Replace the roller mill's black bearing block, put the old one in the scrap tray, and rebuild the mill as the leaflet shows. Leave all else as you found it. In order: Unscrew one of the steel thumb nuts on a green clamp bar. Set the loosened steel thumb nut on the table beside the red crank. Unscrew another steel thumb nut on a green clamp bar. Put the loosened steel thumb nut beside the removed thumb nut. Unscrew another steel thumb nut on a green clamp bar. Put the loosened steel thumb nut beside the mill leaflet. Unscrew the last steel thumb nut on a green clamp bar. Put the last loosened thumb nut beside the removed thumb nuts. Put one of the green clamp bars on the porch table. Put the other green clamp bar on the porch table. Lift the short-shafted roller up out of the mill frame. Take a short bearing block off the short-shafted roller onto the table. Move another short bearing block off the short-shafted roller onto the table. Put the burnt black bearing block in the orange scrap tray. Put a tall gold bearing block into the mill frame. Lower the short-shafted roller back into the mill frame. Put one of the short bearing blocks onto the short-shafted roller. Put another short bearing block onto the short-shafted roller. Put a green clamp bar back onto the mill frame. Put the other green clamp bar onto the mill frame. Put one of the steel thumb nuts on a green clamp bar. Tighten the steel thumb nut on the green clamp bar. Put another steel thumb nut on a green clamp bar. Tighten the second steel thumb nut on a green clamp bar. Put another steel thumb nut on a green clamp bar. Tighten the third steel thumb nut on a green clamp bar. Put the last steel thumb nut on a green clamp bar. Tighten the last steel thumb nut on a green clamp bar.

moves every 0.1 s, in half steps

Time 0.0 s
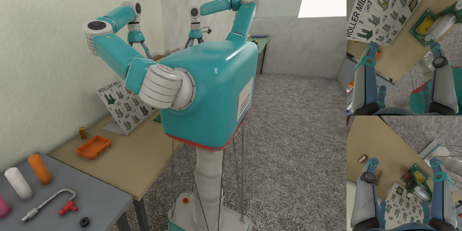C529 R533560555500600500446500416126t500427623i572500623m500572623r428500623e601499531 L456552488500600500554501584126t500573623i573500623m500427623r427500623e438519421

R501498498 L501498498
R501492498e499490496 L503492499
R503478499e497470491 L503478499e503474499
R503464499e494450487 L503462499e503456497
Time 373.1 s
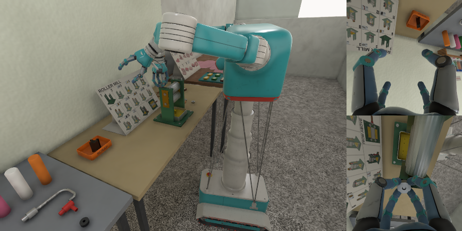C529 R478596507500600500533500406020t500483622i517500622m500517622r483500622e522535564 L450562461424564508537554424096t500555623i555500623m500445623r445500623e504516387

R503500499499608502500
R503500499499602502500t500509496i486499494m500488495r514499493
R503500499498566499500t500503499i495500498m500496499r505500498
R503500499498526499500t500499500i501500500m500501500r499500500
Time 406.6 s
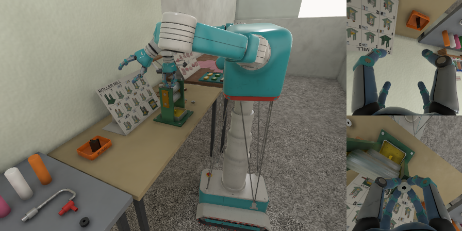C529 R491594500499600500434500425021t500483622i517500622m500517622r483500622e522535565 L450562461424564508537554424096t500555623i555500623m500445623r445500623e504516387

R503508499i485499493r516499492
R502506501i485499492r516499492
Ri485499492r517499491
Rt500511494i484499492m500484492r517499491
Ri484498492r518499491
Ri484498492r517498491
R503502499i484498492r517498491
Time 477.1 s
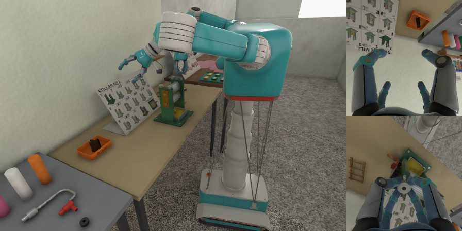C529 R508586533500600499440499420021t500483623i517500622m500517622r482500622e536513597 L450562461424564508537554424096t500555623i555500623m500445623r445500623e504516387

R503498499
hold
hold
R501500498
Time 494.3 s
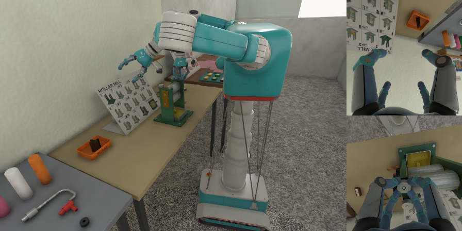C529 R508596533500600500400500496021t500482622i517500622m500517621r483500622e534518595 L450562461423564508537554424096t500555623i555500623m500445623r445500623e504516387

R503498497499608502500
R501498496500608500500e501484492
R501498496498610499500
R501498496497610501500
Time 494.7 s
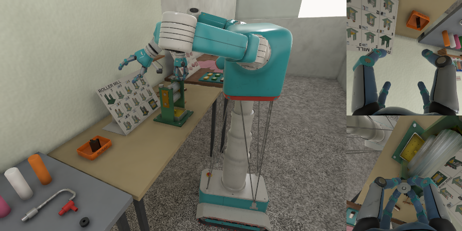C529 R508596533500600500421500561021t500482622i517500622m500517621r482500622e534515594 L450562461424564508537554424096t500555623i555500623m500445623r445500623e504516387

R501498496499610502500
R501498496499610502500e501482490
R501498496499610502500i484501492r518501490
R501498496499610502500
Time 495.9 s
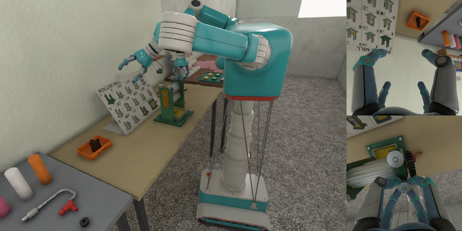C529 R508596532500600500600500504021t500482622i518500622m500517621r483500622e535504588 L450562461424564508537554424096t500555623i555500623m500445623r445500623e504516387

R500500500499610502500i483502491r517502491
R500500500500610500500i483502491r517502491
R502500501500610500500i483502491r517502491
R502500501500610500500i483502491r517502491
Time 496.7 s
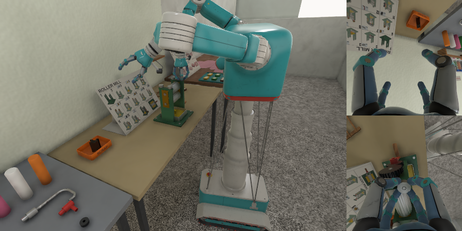C529 R508595532500600500503500400022t500481623i518500622m500517621r482500623e538494578 L450562461424564508537554424096t500555623i555500623m500445623r445500623e504516387

R504500501500510500500t500498500i502500500m500502500r499500500
Rt500498500i503500500m500503500r498500500
R502500501500470500500t500497500i504500500m500503500r497500499
R503498499500426500500t500495500i506500500m500506500r494500499
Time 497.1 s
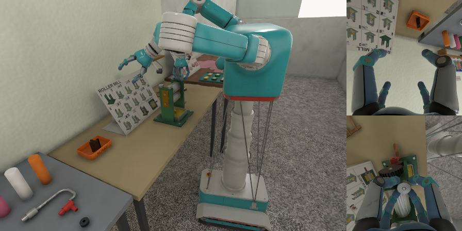C529 R508596532500600500517500401029t500478623i521500623m500521622r479500623e538494578 L450562461424564508537554424096t500555623i555500623m500445623r445500623e504516387

R503498499500400500500t500495500m500506501r493500500
R500498500500392500500i504500500
R500498500500390500500r497500501
R501498498500390500500
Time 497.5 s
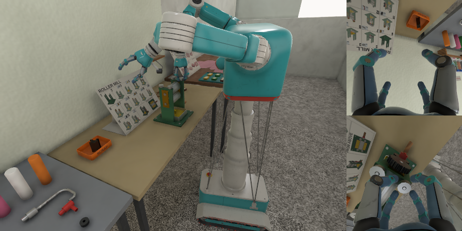C529 R508596532500600500582500443038t500474623i526500623m500526623r473500623e536500584 L450562461424564508537554424096t500555623i555500623m500445623r445500623e504516387

R503498499500392500500m500501500
R502498501500390500500t500499500
R502498501503390499500e496516511
R501498498502390501500
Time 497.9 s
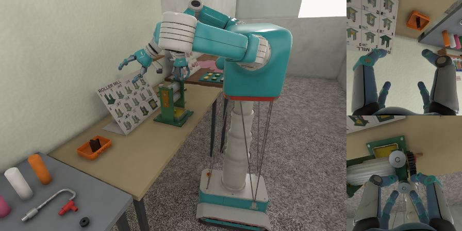C529 R508596532500600500598500521039t500473623i526500623m500526623r473500623e535505588 L450562461424564508537554424096t500555623i555500623m500445623r445500623e504516387

R501498498500390500500
R502498501500390500500
R502498501500392500500e498514508
R503498499501392498500
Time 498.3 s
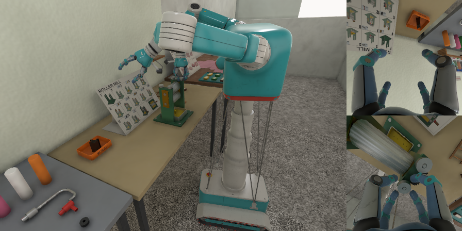C529 R508596532500600500552500585040t500473623i526500623m500526623r473500623e535509590 L450562461424564508537554424096t500555623i555500623m500445623r445500623e504516387

R503498499501390498500
R502498501500392500500
R502500501500392500500e498514508
R501498498500390500500
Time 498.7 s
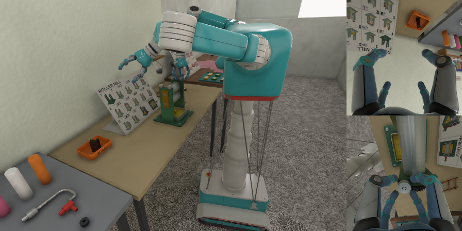C529 R508596532500600500475500597040t500473623i526500623m500526623r473500623e534512593 L450562461424564508537554424096t500555623i555500623m500445623r445500623e504516387

R501498498500390500500
R502498501502390501500
R502500501502390501500e499510504
R501498498501390498500
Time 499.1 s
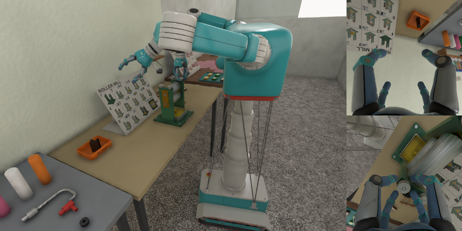C529 R508596532499600500412499548040t500473623i526500623m500526623r473500623e534515594 L450562461424564508537554424096t500555623i555500623m500445623r445500623e504516387

R503498499501392498500
R502498501500392500500
R502498501500392500500e501506504
R503498499502390501500r501500500
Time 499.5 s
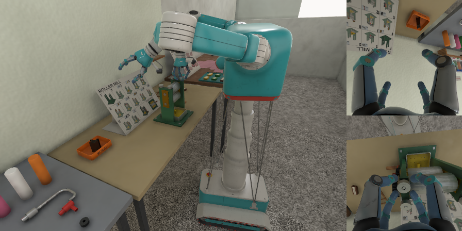C529 R508596532500600500402500480040t500473623i526500623m500526623r473500623e534518595 L450562461424564508537554424096t500555623i555500623m500445623r445500623e504516387

R501498498502390501500i499500500m500499500r503500499
R502498501501390498500t500504499i493500498m500493498r508500497
R502498501501418498500t500503500i497500500m500497500r504500500
R503498499500458500500t500509501i497500501m500497501r503500501
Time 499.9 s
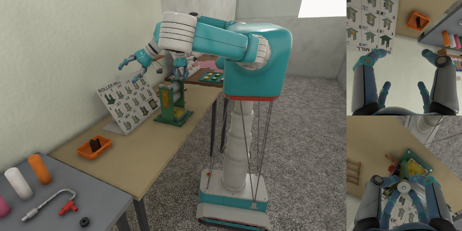C529 R508596532500600500441500419033t500476622i522500622m500523622r478500622e533521596 L450562461424564508537554424096t500555623i555500623m500445623r445500623e504516387

R501500498t500503501i498500501m500498501r502500501
Rt500504500i496500500m500496500r504500500
Rt500500499i495500500m500495500r505500500
Rt500504499i497500499m500497499r503500499
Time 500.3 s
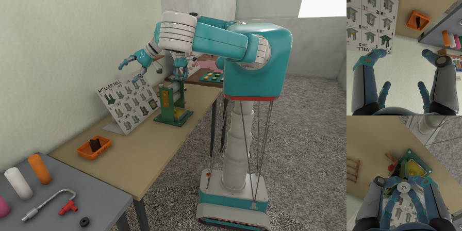C529 R508596532500600500446500416027t500479623i520500623m500519623r481500623e533521596 L450562461424564508537554424096t500555623i555500623m500445623r445500623e504516387

Rt500509497i491500496m500491496r509500496
Rt500514494i484500492m500485492r516500492
R503498499500508500500t500518491i478500487m500480488r522500487
R503498499500542500500t500521488i473500483m500475484r526500483e501488496
R503496499499576502500t500522487i473500483m500475484r527500482
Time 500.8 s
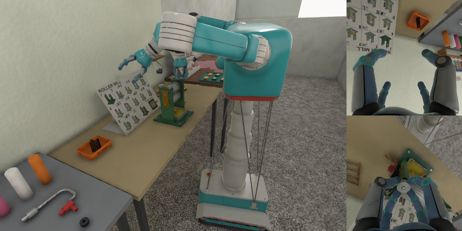C529 R508596532500600500435500424022t500481623i517500622m500516621r483500622e533520596 L450562461424564508537554424096t500555623i555500623m500445623r445500623e504516387

R503496499499592502500
R503496499499596502500
R503496499500596500500e501486496
R504496499498596499500
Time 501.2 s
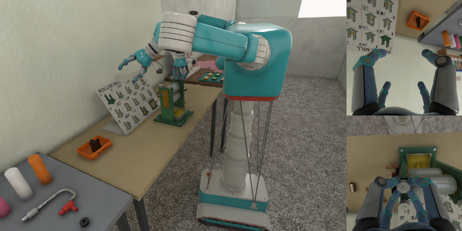C529 R508596532500600500401500483022t500481623i517500622m500516621r483500622e533518595 L450562461424564508537554424096t500555623i555500623m500445623r445500623e504516387

R504496499497594501500
R504496499499596502500
R505496497499594502500e501482490
R503496497499594502500
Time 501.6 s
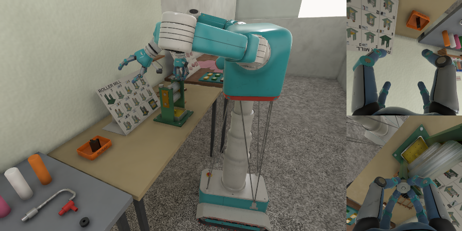C529 R508596533500600500414500551022t500481623i517500622m500516621r482500622e534516594 L450562461424564508537554424096t500555623i555500623m500445623r445500623e504516387

R503496497499594502500
R504496495499592502500
R504496495500578500500
R504496495500562500500
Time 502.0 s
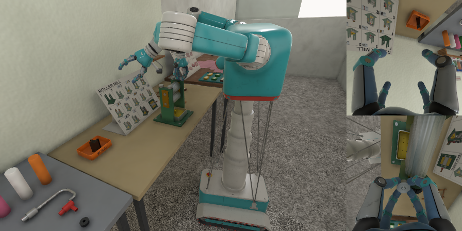C529 R508596533500600500457500590022t500481623i517500622m500516621r482500622e534514593 L450562461424564508537554424096t500555623i555500623m500445623r445500623e504516387

R504496495499556502500
R502496494499556502500e502486494
R502496494499556502500
R502496494499556502500
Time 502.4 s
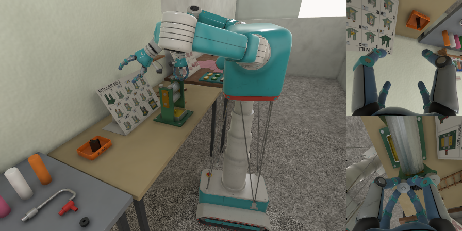C529 R508596533500600500504500600022t500481623i517500622m500516621r482500622e534512592 L450562461424564508537554424096t500555623i555500623m500445623r445500623e504516387

R502496494499556502500
R501496496500556500500
R501496496500556500500
R501496496499556502500
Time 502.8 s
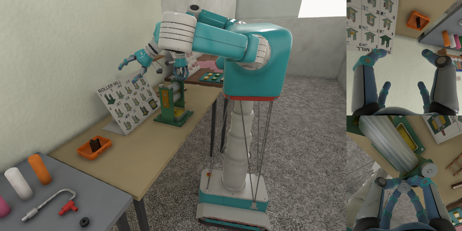C529 R508596533500600500544500590020t500483622i517500622m500517621r483500622e534510591 L450562461424564508537554424096t500555623i555500623m500445623r445500623e504516387

R501496498499556502500e502486492
R501496498499552502500
R501496498500540500500
R501496498500528500500
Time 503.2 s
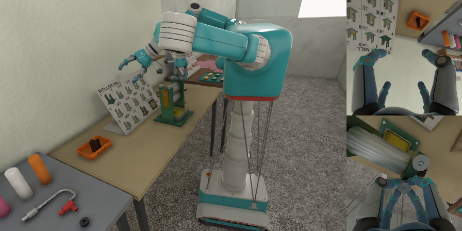C529 R508596532500600500571500570020t500484622i517500622m500517621r483500621e535508590 L450562461424564508537554424096t500555623i555500623m500445623r445500623e504516387

R501496498500522500500
R503496499499520502500
R503498499500500500500
hold
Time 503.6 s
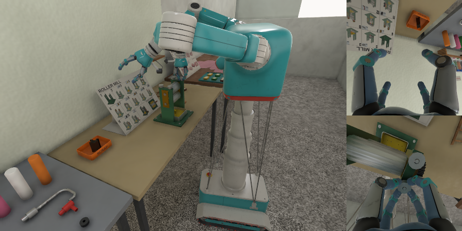C529 R508596532500600500580500560020t500484622i517500622m500517621r484500621e535508590 L450562461424564508537554424096t500555623i555500623m500445623r445500623e504516387

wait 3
Rt500516490i476500484m499476485r524500485
Rt500508496i488500494m500488494r511500494
Rt500499500i500500501m500500501r500500501
Rt500498500i501500500m500501500r498500500
Rt500497500i502500500m500502500r497500500
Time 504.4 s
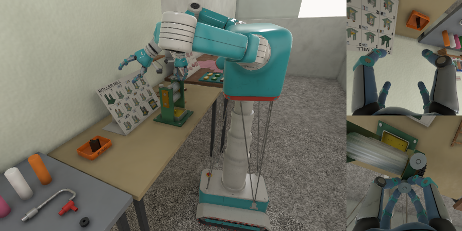C529 R508596532500600500578500563024t500482622i519500623m500519623r482500622e535508590 L450562461424564508537554424096t500555623i555500623m500445623r445500623e504516387

Rt500497500i503500499m500503499r497500499
Rt500495500i506500500m500506500r494500500
Rt500495501i506500501m500506501r494500501
Rt500495501
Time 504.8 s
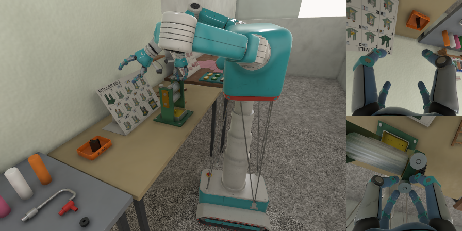C529 R508596532500600500578500563035t500476622i525500623m500524622r476500622e535508590 L450562461424564508537554424096t500555623i555500623m500445623r445500623e504516387

Rm500503501r497500501
Rr498500501
Ri501500500
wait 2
R502480501
R503462503
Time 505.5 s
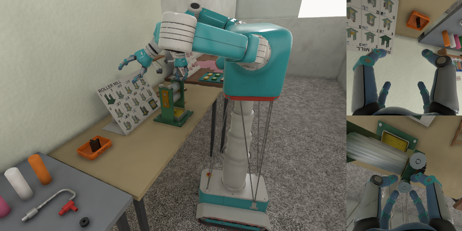C529 R508596532500600500578500563039t500474623i526500623m500526623r474500623e535508590 L450562461424564508537554424096t500555623i555500623m500445623r445500623e504516387

R510442514
R521432532
R533448559
R545472582
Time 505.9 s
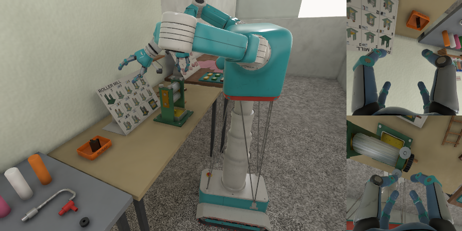C529 R512583539500600500578500563039t500474623i526500623m500526623r474500623e543501598 L450562461424564508537554424096t500555623i555500623m500445623r445500623e504516387

R552484592e575488579
R552486592e583492575
R553486591e588500573
R551488590
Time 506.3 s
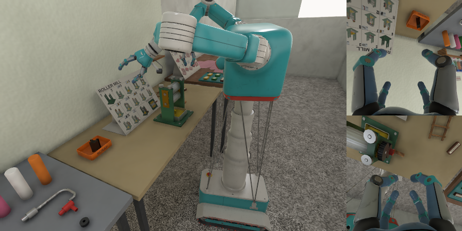C529 R521580557500600500578500563039t500474623i526500623m500526623r474500623e561500615 L450562461424564508537554424096t500555623i555500623m500445623r445500623e504516387

R546488580
R537492567
R527492547
R516494528
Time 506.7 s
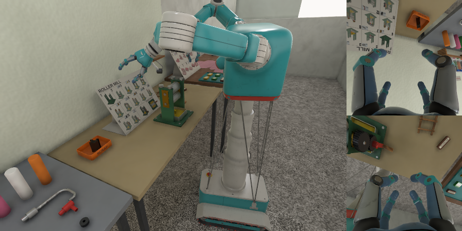C529 R531578574500600500578500563039t500474623i526500623m500526623r474500623e577503625 L450562461424564508537554424096t500555623i555500623m500445623r445500623e504516387

R509496511
R503498503
hold
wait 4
R500498500
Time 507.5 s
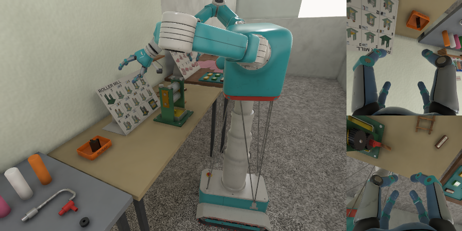C529 R532578575500600500578500563039t500474623i526500623m500526623r474500623e579504626 L450562461424564508537554424096t500555623i555500623m500445623r445500623e504516387

hold
hold
hold
hold
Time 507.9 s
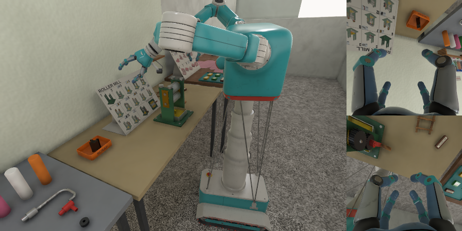C529 R532577575500600500578500563039t500474623i526500623m500526623r474500623e579504626 L450562461424564508537554424096t500555623i555500623m500445623r445500623e504516387

hold
hold
hold
hold
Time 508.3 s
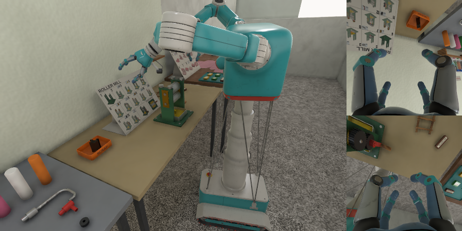C529 R532577575500600500578500563039t500474623i526500623m500526623r474500623e579504626 L450562461424564508537554424096t500555623i555500623m500445623r445500623e504516387

done
